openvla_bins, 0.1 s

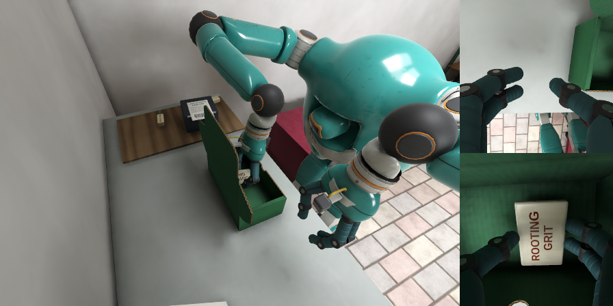R 33 65 634, -21 77 61, -39 -64 66, 50, tips 0 -28 145, 12 40 147, -12 39 147. L 155 135 427, -27 67 69, -42 -72 54, 29, tips 0 23 145, 12 -23 146, -12 -22 146. Base. Camera 530, 0 -72 -70

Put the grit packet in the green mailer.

128 131 131 128 128 128 73 128 126 129 128 130 128 128 130 128 128 128 128 128 128 128 58 128 128 128 128 128 128 128 128 128 128 128 128
